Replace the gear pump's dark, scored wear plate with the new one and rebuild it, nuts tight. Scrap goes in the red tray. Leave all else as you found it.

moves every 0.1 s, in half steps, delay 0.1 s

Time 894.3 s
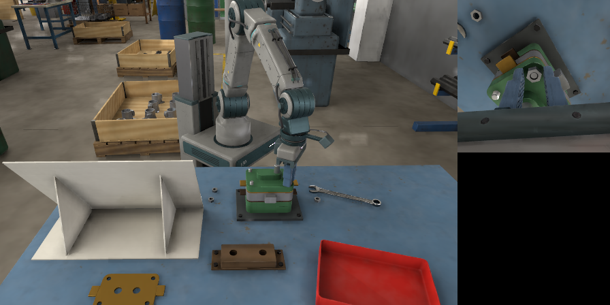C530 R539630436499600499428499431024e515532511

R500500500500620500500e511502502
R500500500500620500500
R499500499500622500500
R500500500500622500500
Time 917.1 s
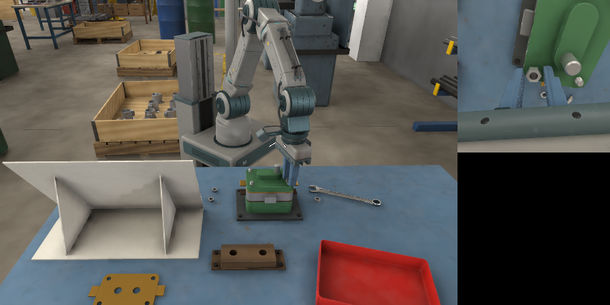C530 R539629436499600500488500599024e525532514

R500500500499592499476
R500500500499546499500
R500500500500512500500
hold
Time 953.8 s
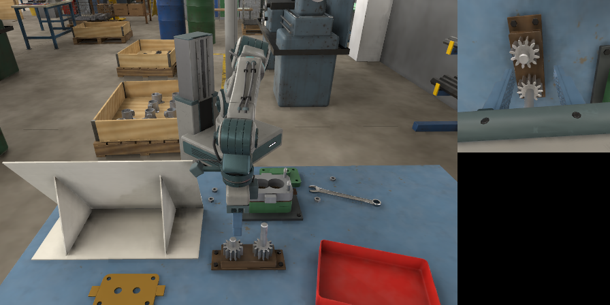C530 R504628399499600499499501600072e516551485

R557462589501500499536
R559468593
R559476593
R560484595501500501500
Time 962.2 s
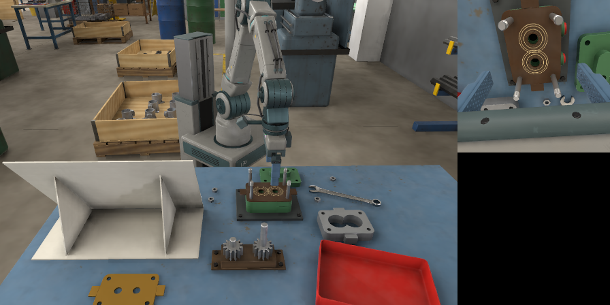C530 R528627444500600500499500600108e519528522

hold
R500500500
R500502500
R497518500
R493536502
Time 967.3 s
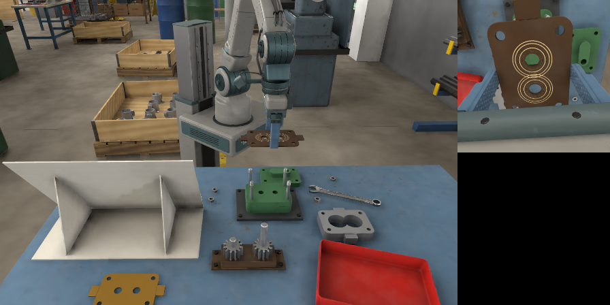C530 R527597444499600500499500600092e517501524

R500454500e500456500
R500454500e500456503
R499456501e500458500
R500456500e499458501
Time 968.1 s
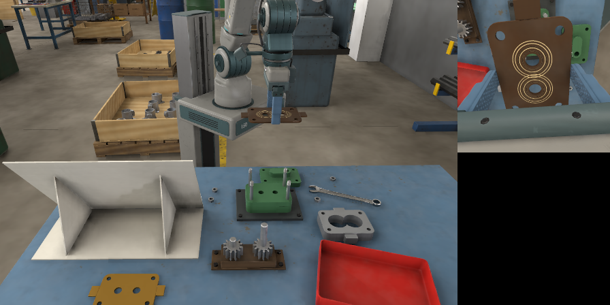C530 R527582444499600500499500600092e518484523

hold
hold
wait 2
B500500499
B500500493
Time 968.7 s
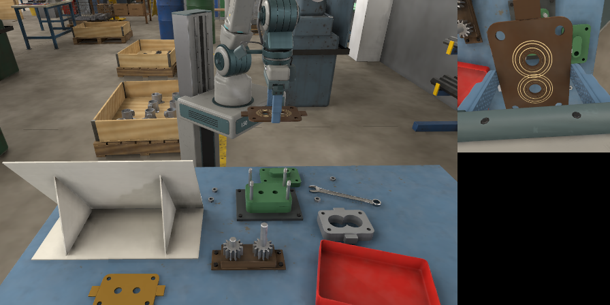C530 R527582444499600500499500600092e518484523

B500500483
B500500470
R497498500 B500500460
B500500451
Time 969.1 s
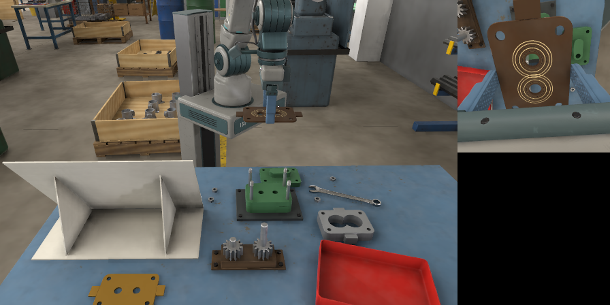C530 R518582442499600500506500600092e515484521

B500500443
R499496501 B500500436
B500500430
R497496500500502500500 B500500424
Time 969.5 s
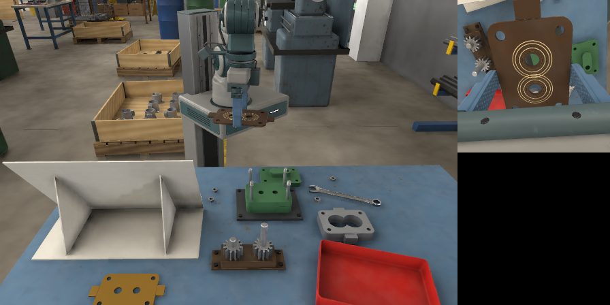C530 R496582439499600500524500597092e507484518

B500500419
B500500416
B500500415
B500500415
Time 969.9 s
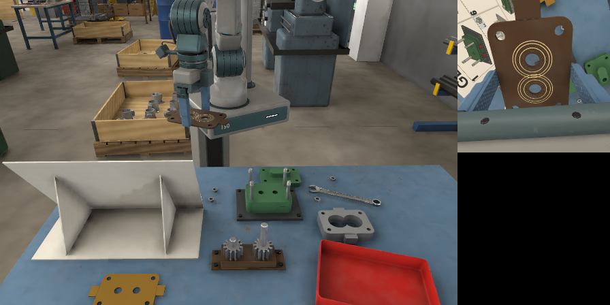C530 R467582442499600500547500588092e496484515

B500500416
B500500419
B500500423
B500500428
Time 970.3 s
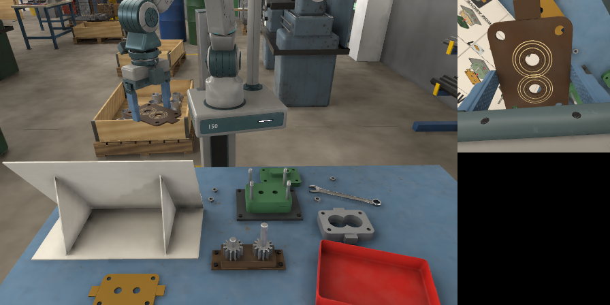C530 R442582450499600501564500577092e485484516

B500500434
B500500442
R503498500 B500500451
B499500460
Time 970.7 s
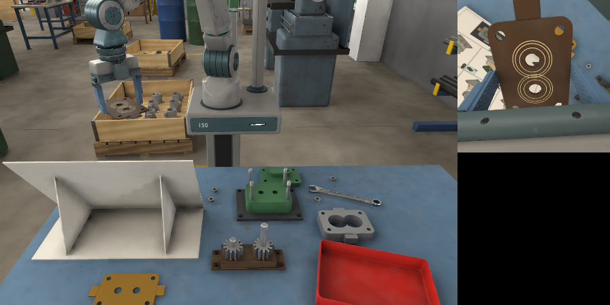C530 R422582461499600501577500564092e477484518

B499500470
B500500480
R501496499500498500500
B506500498
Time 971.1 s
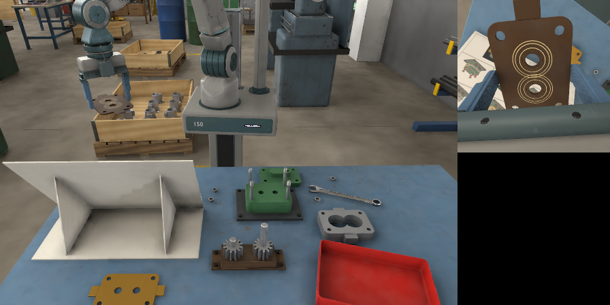C530 R415582467499600501582500558092e474484519

B518500501
B534500501
B547500501
B556500501
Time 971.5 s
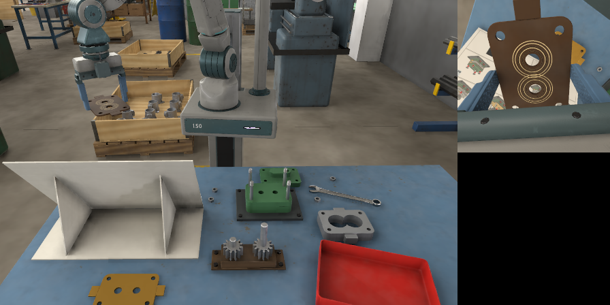C530 R413582454499600501581500558092e473484507

B561500501
B560500501
B555500501
B545500500
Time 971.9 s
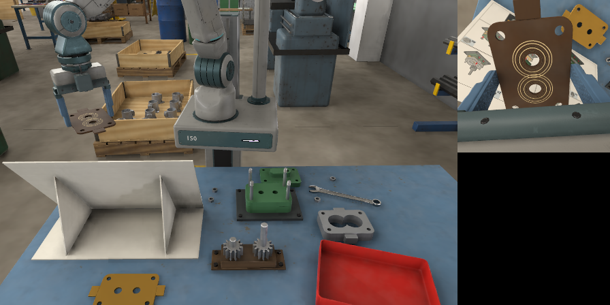C530 R411582432499600501581500558092e470484482

B532500500
R502496504 B516500500
hold
hold
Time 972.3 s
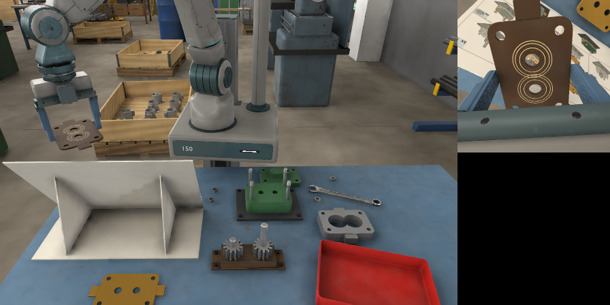C530 R410582421499600501581500558092e470484473

hold
hold
hold
hold
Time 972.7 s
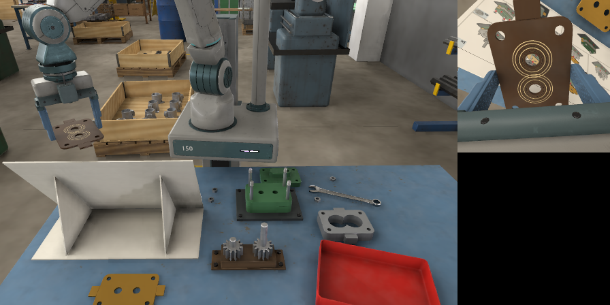C530 R410582421499600501581500558092e470484474

R528496493500496500500
R559496483500494500500
R588496474500490500500
R605496471500488500500
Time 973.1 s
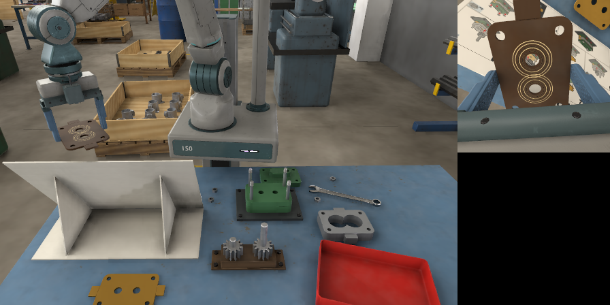C530 R418582419499600501580500561092e473483476

R610498467500488500500
R612500466500488500500
R612500466500486497500
R610502467500486497500
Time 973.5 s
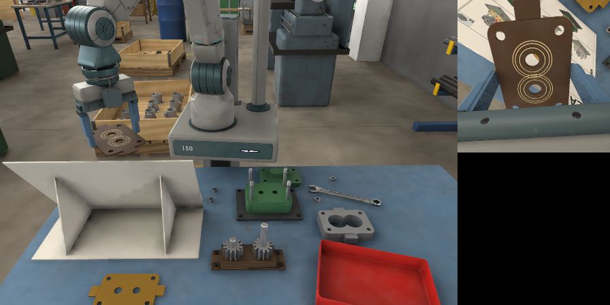C530 R444582411499600501573500569092e479482479

R612504469500488500500
R612504469500488500500
R612506466500486500500
R609508466499486499500
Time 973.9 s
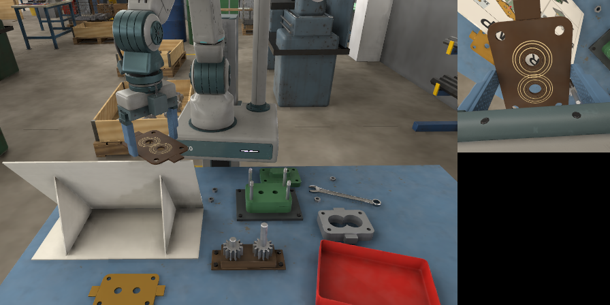C530 R467583404499600501566500575092e484482478

R610510467499488499500
R610512467500488500500
R610514467500488500500
R609516466500486500500
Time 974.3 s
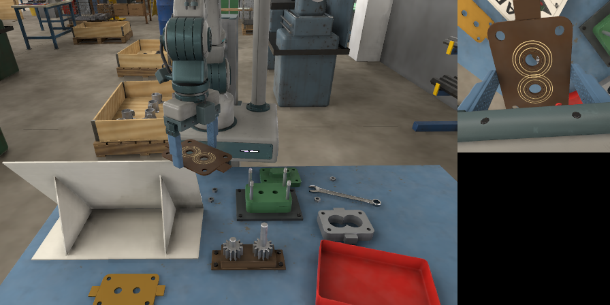C530 R490587396499600500559500581092e489484472

R609518469499486499500
R609518469499488499500
R607522468500488500500
R607526468500488500500
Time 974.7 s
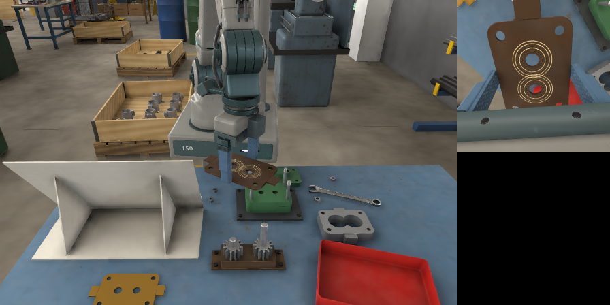C530 R509590390499600500553501585092e496488463

R605530468500488500500
R605532471499488499500
R603536469499488499500
R602540468499488499500
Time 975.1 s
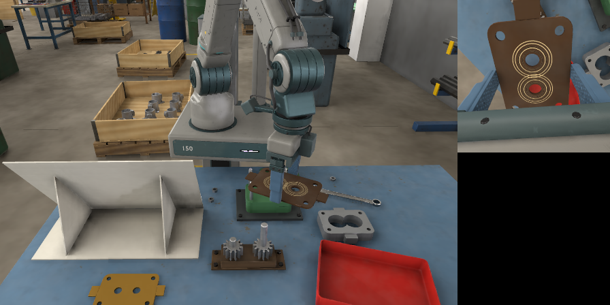C530 R532597383499600500545501589092e506496453

R598548469500488500500
R595554472500488500500
R591562474499488499500
R586568473499490499500e549568452
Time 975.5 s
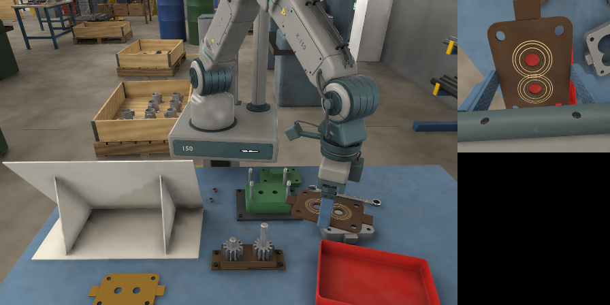C530 R552608376499600500537500593092e518508443

R575578476500492500500
R563588478500492500500
R547596483499494499500
R535598488499496499500
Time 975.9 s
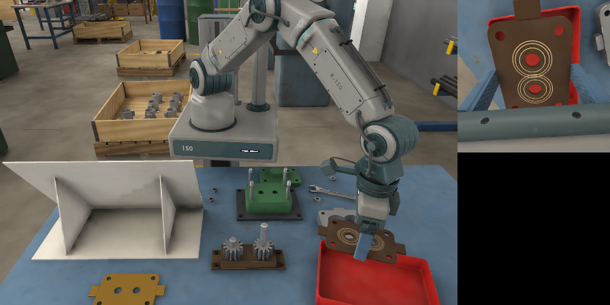C530 R567626371499600500531500595092e528524434

R518586492
R506566497
R499534499
hold
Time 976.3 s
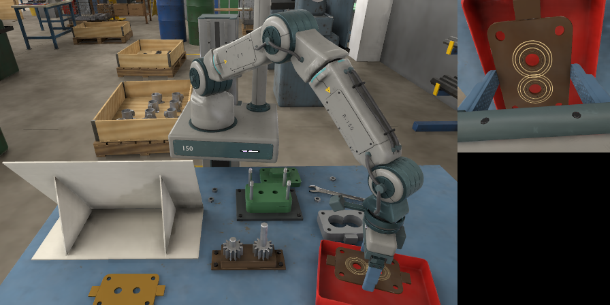C530 R571643370499600500530500595092e532534430

hold
hold
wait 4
R499496501
hold
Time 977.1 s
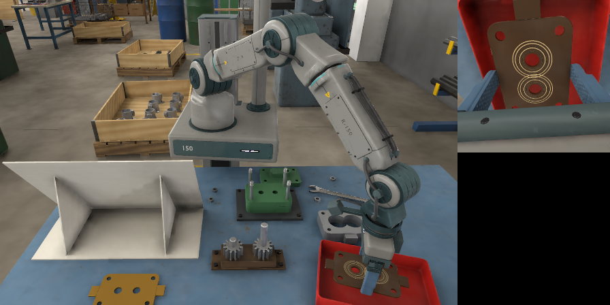C530 R571643370499600500530501595092e532533430

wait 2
R500510508500498500500
R502526515
R504544514
R500550506
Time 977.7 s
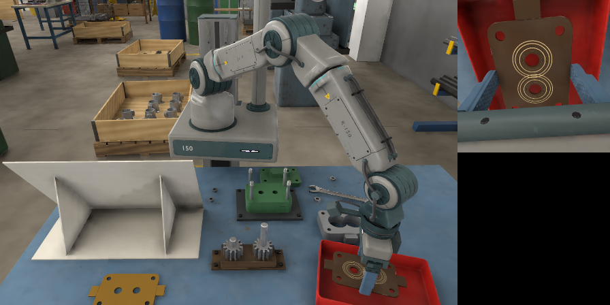C530 R571647372499600500529501596092e533535430

R499546501
R500530500
R500512500
hold
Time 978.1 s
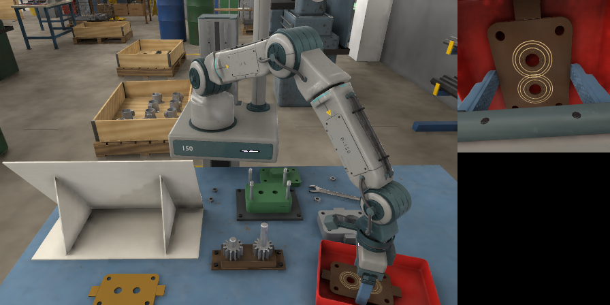C530 R572656372499600500529500596092e535540428

hold
R499498501
R499500501500500500510
hold
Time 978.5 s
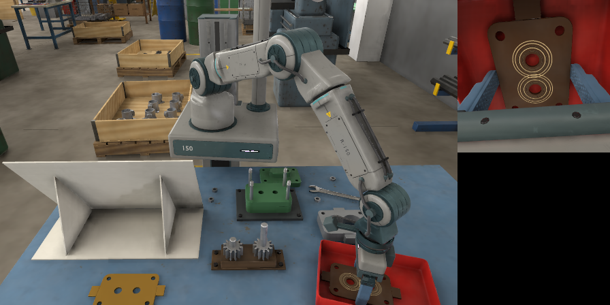C530 R571656372499600500529501596102e534540428

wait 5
R500500500
hold
hold
R500472500e490482502
R500442500
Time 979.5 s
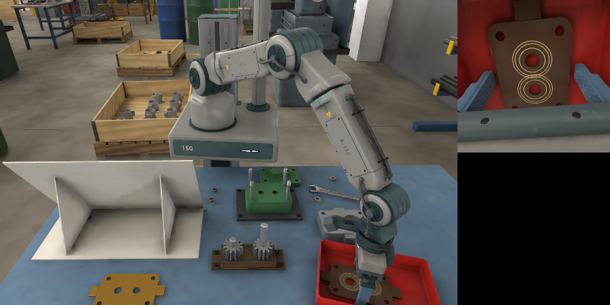C530 R571656372499600500529500596102e534539428

R490414499
R475406501500498500506
R446412497500496500500
R418428499
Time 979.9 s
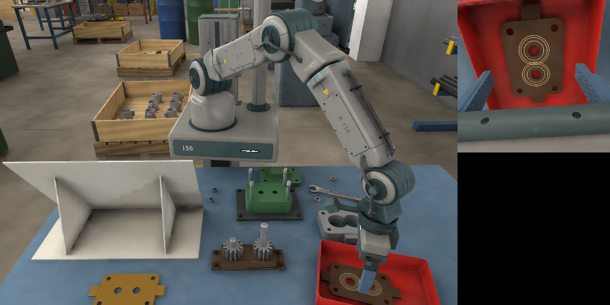C530 R568638372499600499528501596108e528526432

R399448498501494501500
R392460497500494500500
R388472496500494500500e428456502
R385478496500494500500
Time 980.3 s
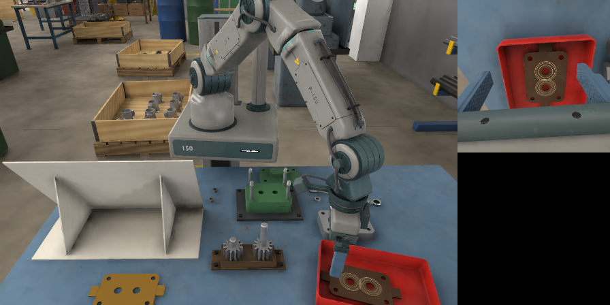C530 R544627372499600499524501597108e514514434

R384486497501492501500
R385490496501492501500
R385494496500494500500
R384498497500494500500
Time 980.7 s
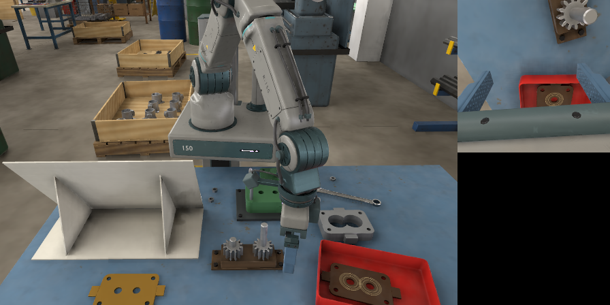C530 R520625372499600499518501598108e501508435

R384500497500492500500
R384504497501492501500
R382506496501494501500
R384508497500494500500e432502498
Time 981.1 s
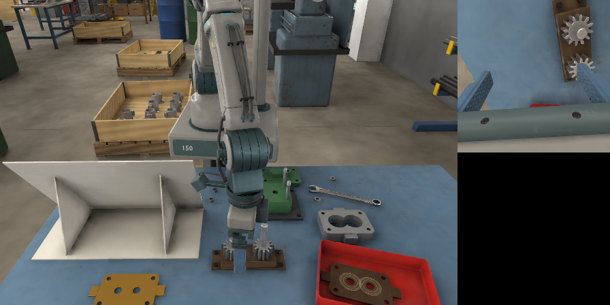C530 R496626371499600500513500599108e488507435

R385512496500494500500e429506498
R385514496500494500500
R385518496500492500500
R385522496500492500500
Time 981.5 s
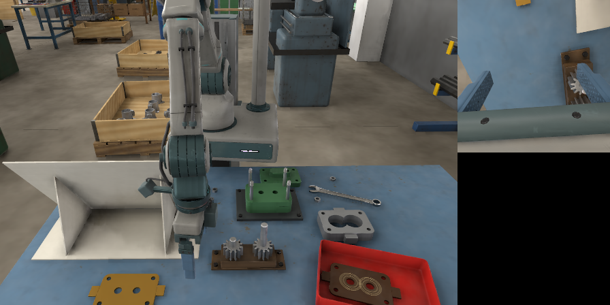C530 R475628371499600500509500600108e474509434

R387526497500494500500
R389532497500494500500
R392540497499494501500
R401548497499494501500
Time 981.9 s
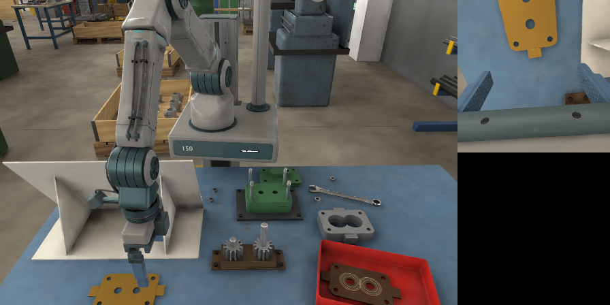C530 R451634371500600500504500600108e461515432

R426550498500496500500
R455546500
R480530498
hold
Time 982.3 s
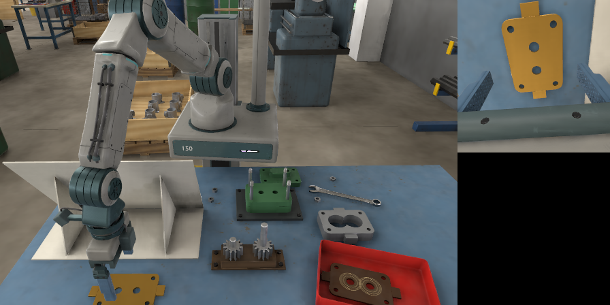C530 R437644371500600500501500600108e454522429

hold
hold
hold
hold
